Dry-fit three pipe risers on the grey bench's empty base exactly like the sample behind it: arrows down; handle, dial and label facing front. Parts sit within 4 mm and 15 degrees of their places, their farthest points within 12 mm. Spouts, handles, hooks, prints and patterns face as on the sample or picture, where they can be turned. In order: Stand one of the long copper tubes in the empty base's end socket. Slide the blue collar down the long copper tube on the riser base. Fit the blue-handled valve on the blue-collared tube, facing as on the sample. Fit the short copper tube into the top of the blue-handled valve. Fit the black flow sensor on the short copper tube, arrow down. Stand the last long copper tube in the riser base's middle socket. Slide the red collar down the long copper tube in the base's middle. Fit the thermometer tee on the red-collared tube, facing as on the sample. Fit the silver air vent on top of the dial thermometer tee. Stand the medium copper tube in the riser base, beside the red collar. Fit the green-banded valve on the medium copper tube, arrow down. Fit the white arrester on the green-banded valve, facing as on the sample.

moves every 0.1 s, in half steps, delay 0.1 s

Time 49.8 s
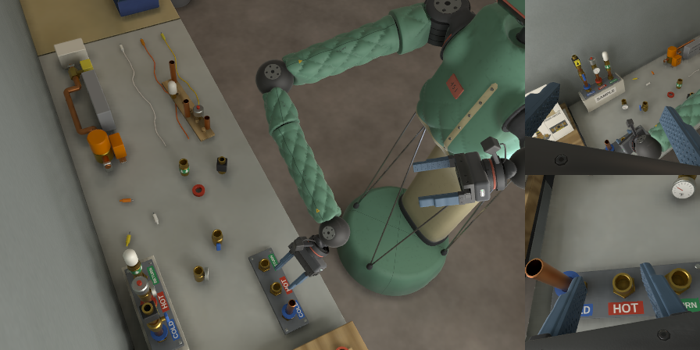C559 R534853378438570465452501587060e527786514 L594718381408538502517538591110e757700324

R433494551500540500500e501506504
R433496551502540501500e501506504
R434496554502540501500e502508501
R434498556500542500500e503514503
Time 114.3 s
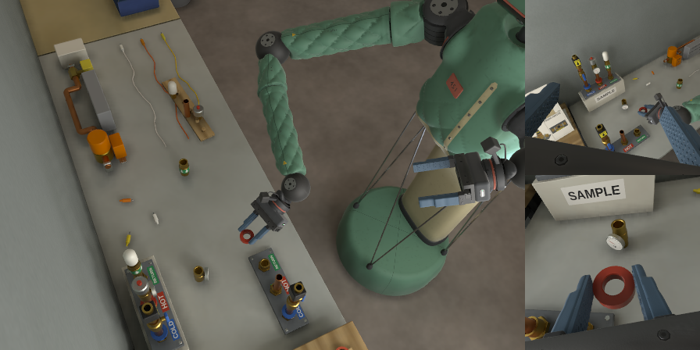C559 R510847403434554447437500578042e527799556 L594718381408538501517538591110e757701323

R568468416499490502500
R568474418499490502500
R559484426500492500500
R549494437498492499500
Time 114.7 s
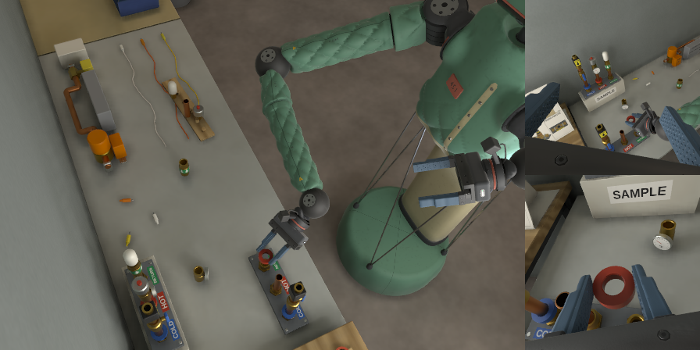C559 R524842385438553443432500573042e527799538 L594718381408538501517538591110e757701324

R541504453498494499500
R527512472500496500500
R515516486500498500500
hold
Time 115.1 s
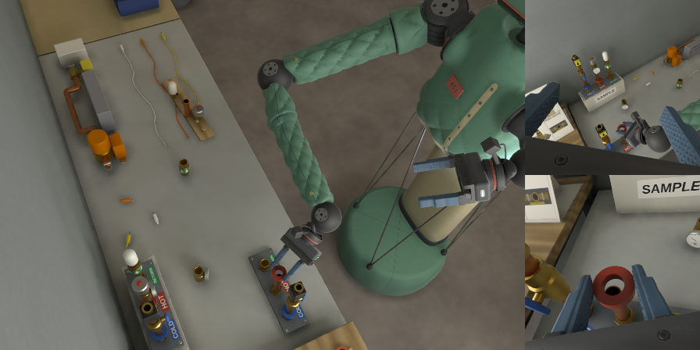C559 R532843374441554440429500570042e530801528 L594718381408538501517538591110e757700324

hold
hold
R501498502
hold
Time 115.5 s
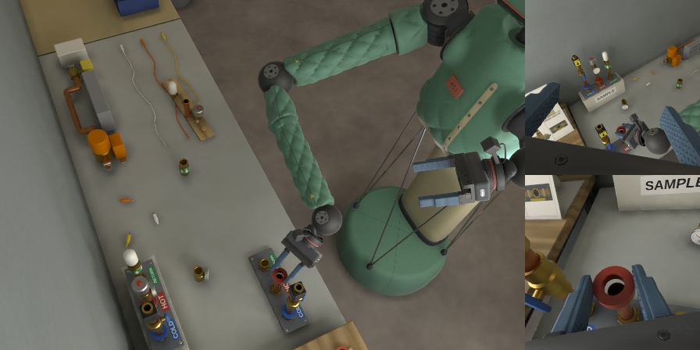C559 R533844373441554440429500570042e530802527 L594718381408538501517538591110e757700324

R501500502
R499504504
R499508504
R501512502
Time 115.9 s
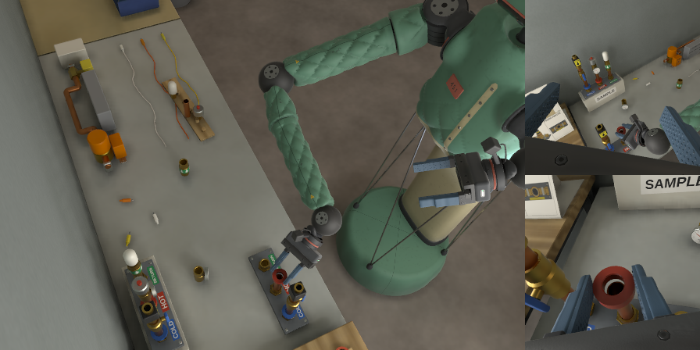C559 R533846373441554440429500570042e530803527 L594718381408538501517537591110e757700324

R501516502
R501524502
R501536502
R501548502
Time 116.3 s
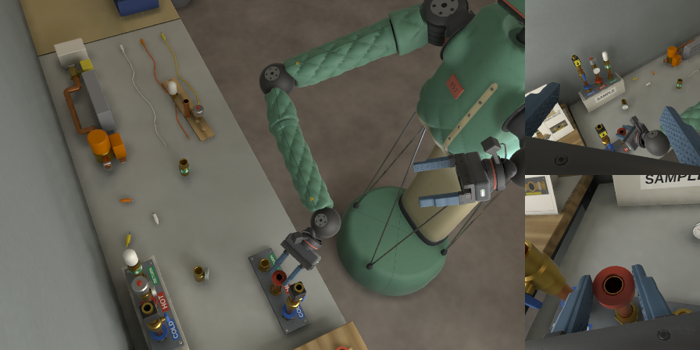C559 R533849373441553440429500570042e531804527 L594718381408538502517538591110e757700324

R501556504
R501558504
R501556502
R501554502
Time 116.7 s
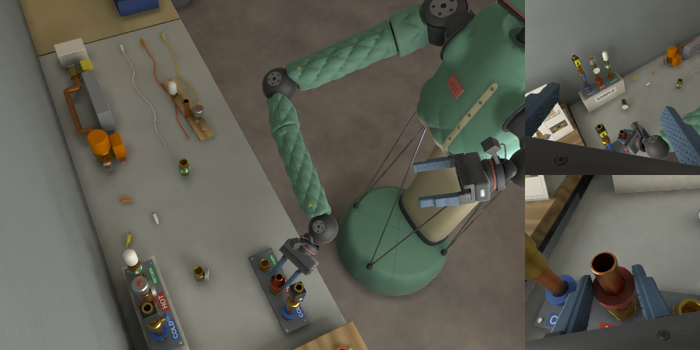C559 R533860373441553440429500570042e533810527 L594718381408538502517537591110e757700324

R501544502
R501534502
R501518502
hold
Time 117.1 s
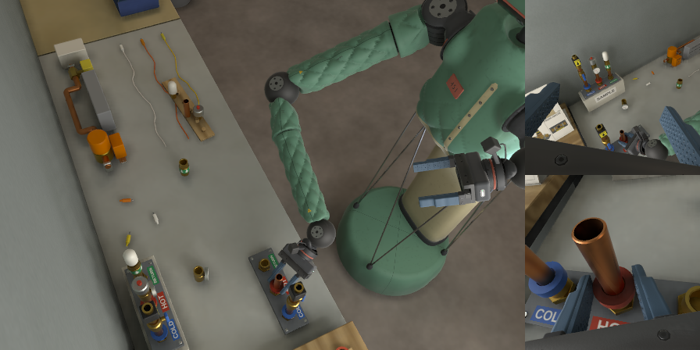C559 R533869373441553440429500570042e536814527 L594718381408538502517538591110e757700324

hold
R501500504502500501517
R501498504
hold
hold
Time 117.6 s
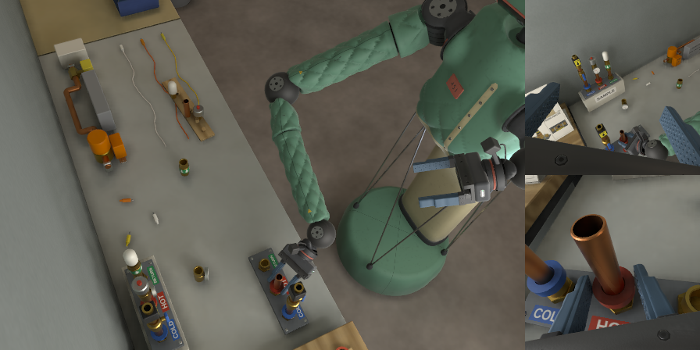C559 R533869373440553440429500570057e536814527 L594718381408538502517537591110e757700324

hold
hold
hold
hold
R507488506
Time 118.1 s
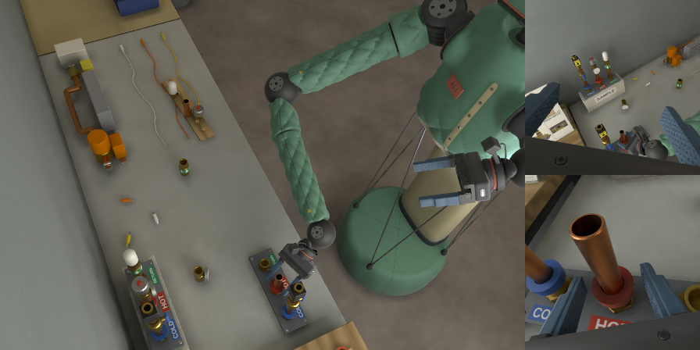C559 R533869373440553440429499570059e536814527 L594718381408538502517538591110e757700324

R513480514
R521466523
R529458529
R530454532
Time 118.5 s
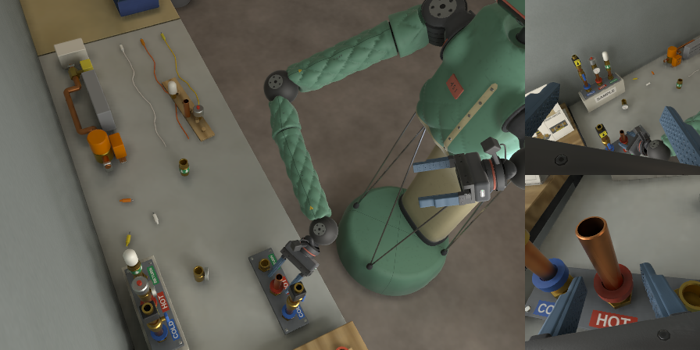C559 R535866376441554440429499570059e535813529 L594718381408538502517537591110e757700324

R525460530
R517466520
R511468514500502500500
R504458509500506500500
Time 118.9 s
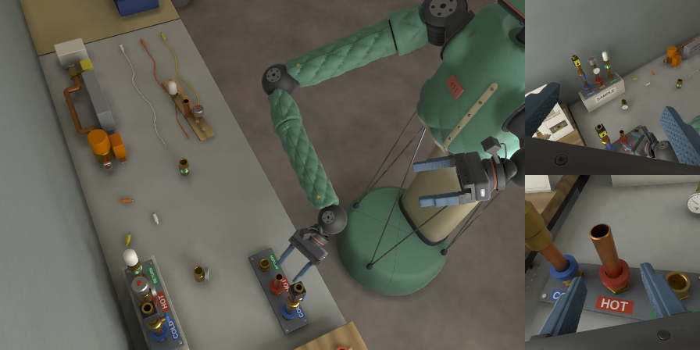C559 R540857381441553440429499570059e533811533 L594718381408538502517538591110e757700324

R497444510498508499500
R483428510498510499500
R465424513500512500500
R434438512500514500500
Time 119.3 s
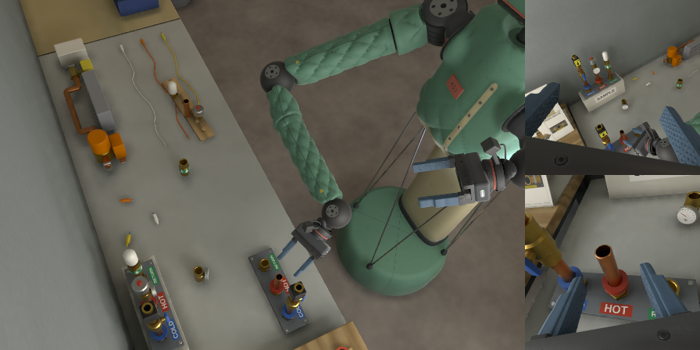C559 R538845383437553443433500574059e530805533 L594718381408538502517537591110e757700324

R410460509499516502500
R394492507499518502500
R387512503499518502500
R385526502500518500500
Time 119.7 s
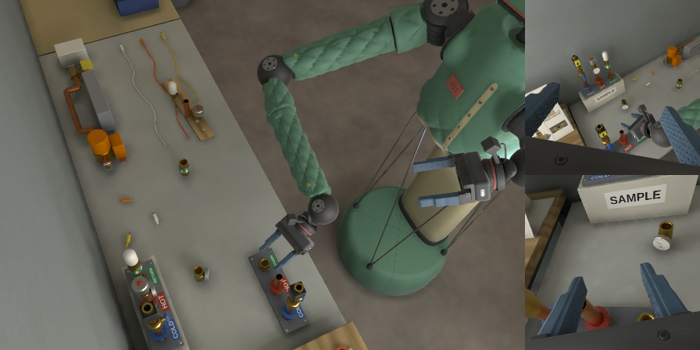C559 R522839384431553450441500581059e529801534 L594718381408538501517538591110e757700324

R387530503498516499500e503500482
R391530504498516501500
R391532504499516502500
R398536501499516502500
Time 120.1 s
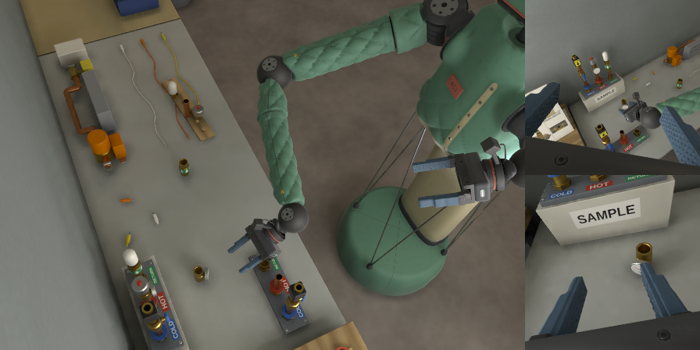C559 R498845384426553458451500587059e529801532 L594718381408538501517537591110e757700324

R408534502499516502500
R426534504499512502500
R445534503500510500500
R467532505500508500500
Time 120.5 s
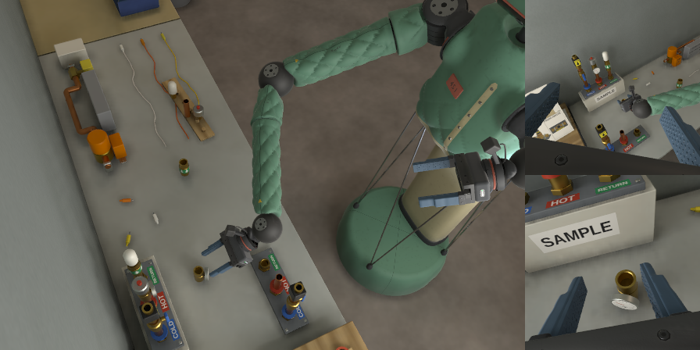C559 R479853384421552467461500592059e531803527 L594718381408538501517537591110e757700324

R485522502
R495512503
hold
hold
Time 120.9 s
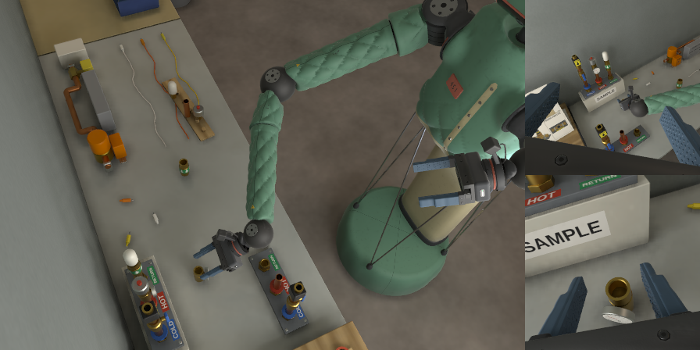C559 R474859384420552470464500593059e532805524 L594718381408538502517538591110e757700324

hold
hold
R499508502498502501491
R496518501
R492532500
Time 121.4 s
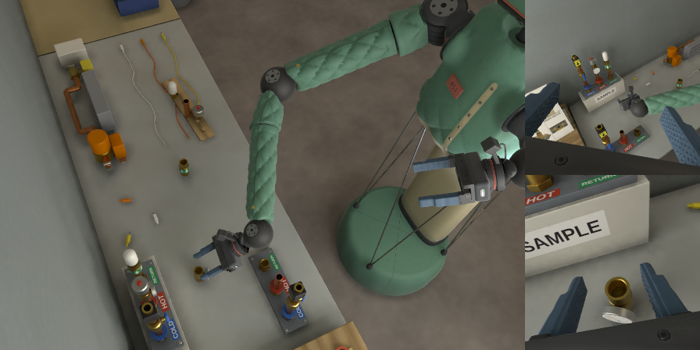C559 R473860384420552470465500594059e532806524 L594718381408538501517538591110e757700324

R486536498
R488536499
R492524498
R498510501
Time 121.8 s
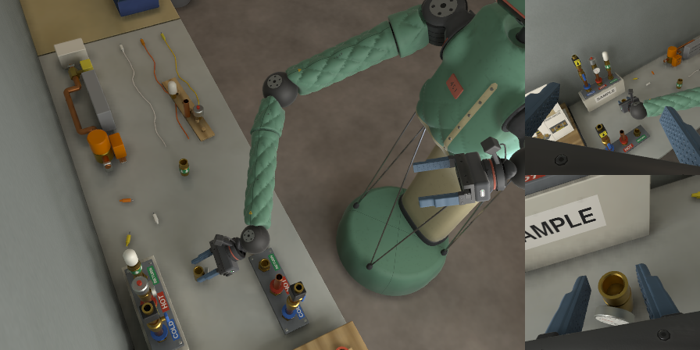C559 R471868383420551470465500594050e535809521 L594718381408538501517537591110e757700324

hold
hold
R501496502
R501498502500502500460
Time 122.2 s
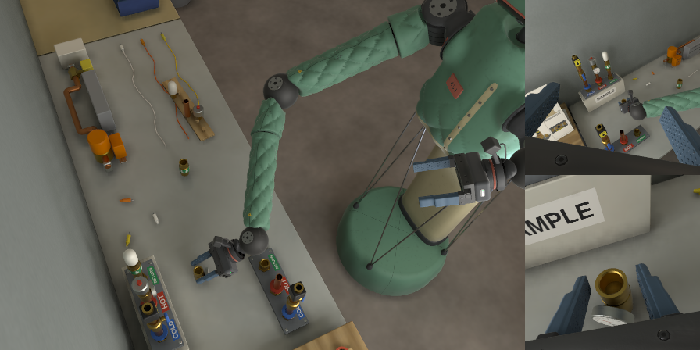C559 R470869383420551470465500594050e535810521 L594718381408538502517538591110e757700324

R501498502500502500460
R502496501500500500460
R499496502500500500460
R501496502500500500469
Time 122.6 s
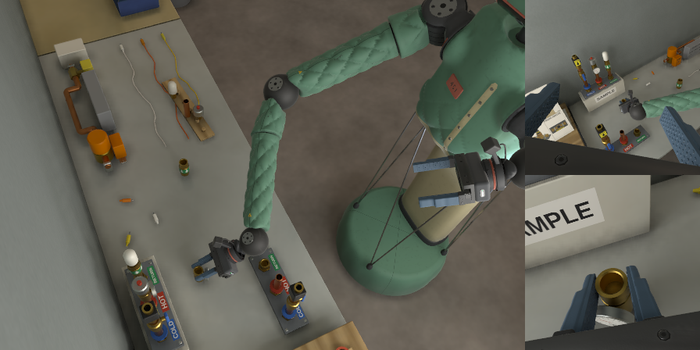C559 R470869383420551470465500594031e535810521 L594718381408538502517537591110e757700324

hold
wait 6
R501486504
R503474503500498500500
R510460501500496500500
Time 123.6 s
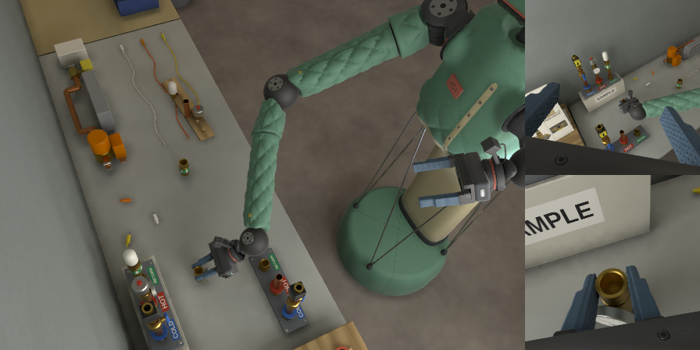C559 R471869383420551470466500594030e535810521 L594718381408538502517537591110e757700324

R521452498500492500500
R542444493498490499500e488478507
R557440491498488499500
R572438490500486500500
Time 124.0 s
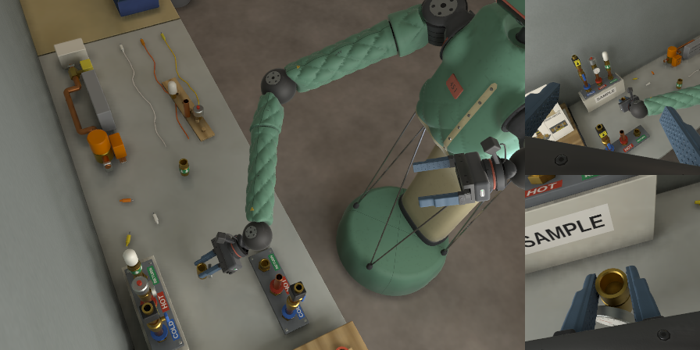C559 R475860382421552467461500592030e532806524 L594718381408538502517538591110e757700324

R584436489500484500500
R591438487499482502500
R593440487499482502500
R594444486500482500500
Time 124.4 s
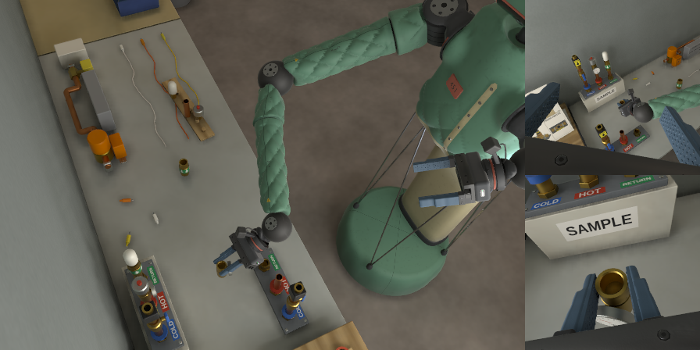C559 R491848379425551458451500587030e530801528 L594718381408538502517538591110e757701324

R594446486500482500500
R596446484500482500500
R594448486500482500500
R591454487500484500500
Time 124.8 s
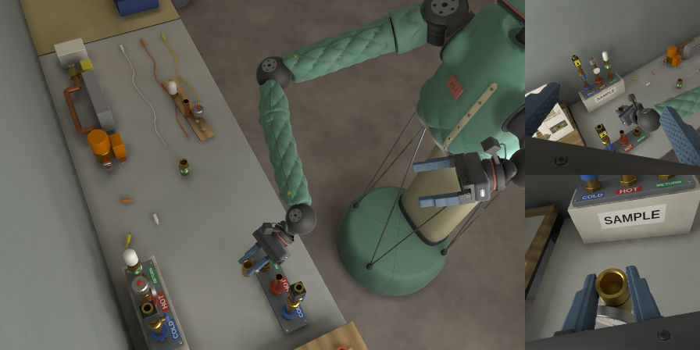C559 R510838376431551449440500580030e528798529 L594718381408538502517538591110e757700324

R584466489500486500500
R571484492500488500500
R554500495498490499500
R534512497
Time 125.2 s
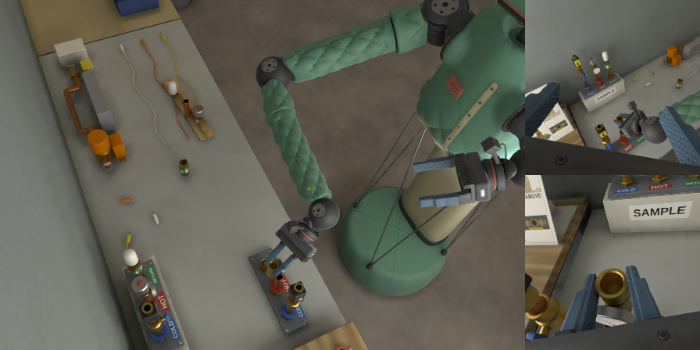C559 R529831373437551442432500573030e528797526 L594718381408538502517538591110e757700324

R516516501500496500500
R506510502
R501500502500498500500
hold
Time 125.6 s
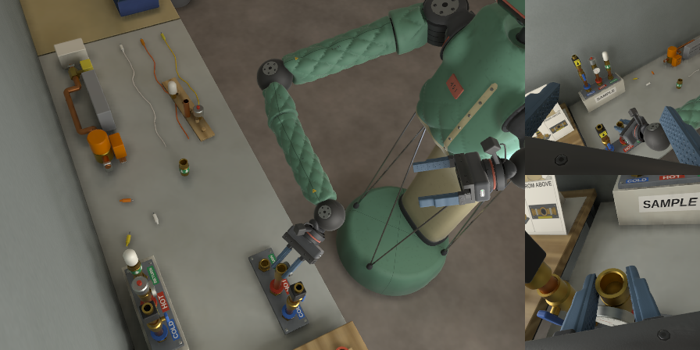C559 R532834373439551440430500571030e529799526 L594718381408538502517538591110e757700324

hold
R501500502
R501504502500502500500
R501508502
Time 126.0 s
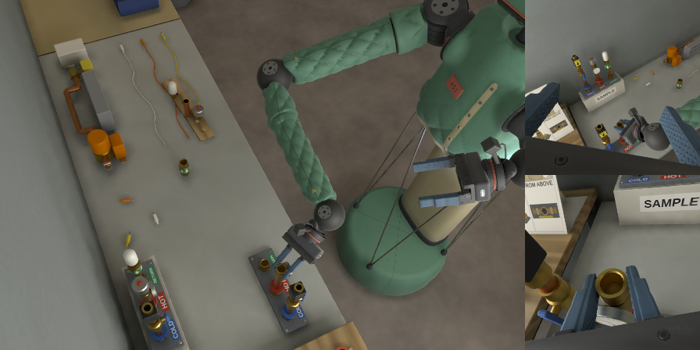C559 R532834372439551440430500571030e529799526 L594718381408538502517538591110e757700324

R499510502
R499516502
R501520504
R503524505
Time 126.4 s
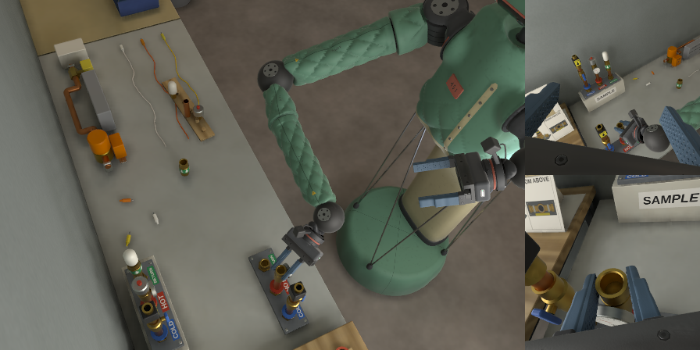C559 R532837372438551440430500572030e529800526 L594718381408538502517537591110e757700324

R501528504
R499528502
R499528502
hold
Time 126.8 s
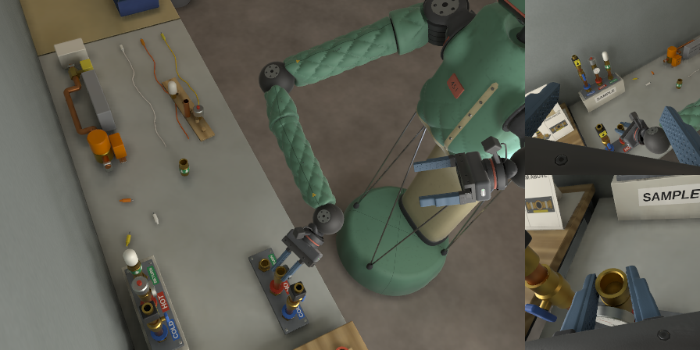C559 R532840372438551440430500572030e530802526 L594718381408538501517538591110e757700324

R501514504
hold
hold
R501504504
R501496504
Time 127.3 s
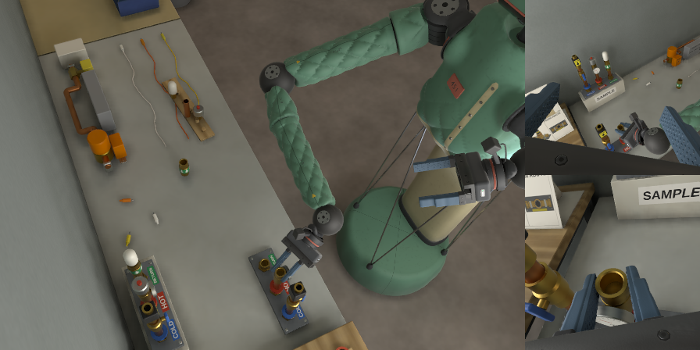C559 R532841372438550440430500572030e531803526 L594718381408538502517538591110e757700324

R501494504
hold
hold
hold
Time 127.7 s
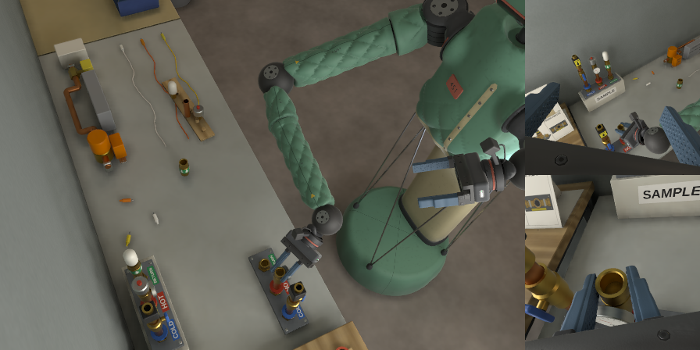C559 R532841372439551440430500572030e530802527 L593718381408538502517537591110e757700324

R503494503500500500529
hold
hold
hold
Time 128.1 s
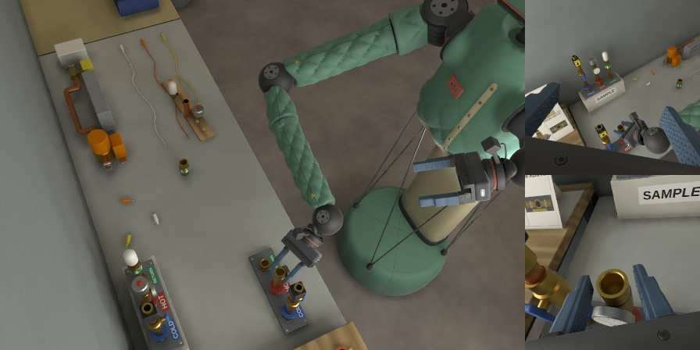C559 R532841372438551440430500572056e530802527 L594718381408538502517538591110e757700324

hold
hold
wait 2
R507490510
R514482517
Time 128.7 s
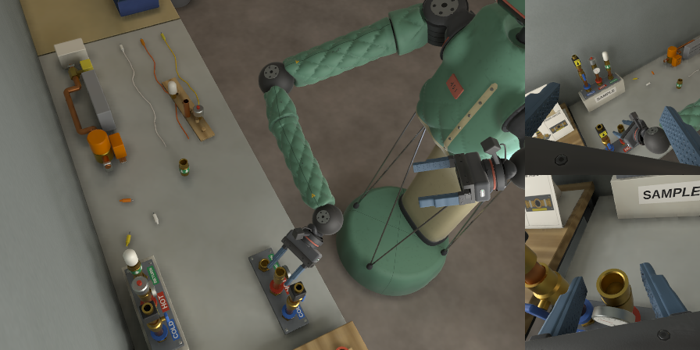C559 R532841372439551440430500572059e530802526 L594718381408538502517537591110e757700324

R522474523
R527470529
R523472528
R515476527500502500500
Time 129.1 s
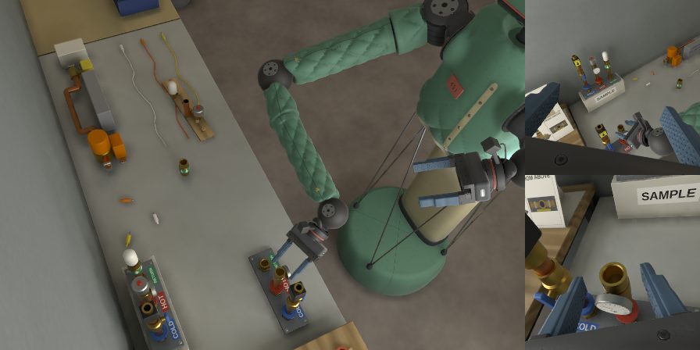C559 R536837376439551440430500572059e529801529 L594718381408538502517538591110e757700324

R504480537
R493482552500504500500
R479488571500508500500
R469494585500510500500
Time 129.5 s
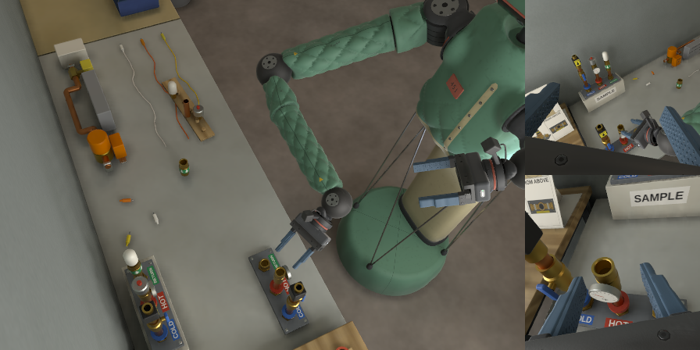C559 R536832385437551441432500573059e528799538 L594718381408538502517537591110e757700324

R461498597500510500500e493490581
R455502604500510500500e495486590
R452506609502510501500
R450508608502510499500
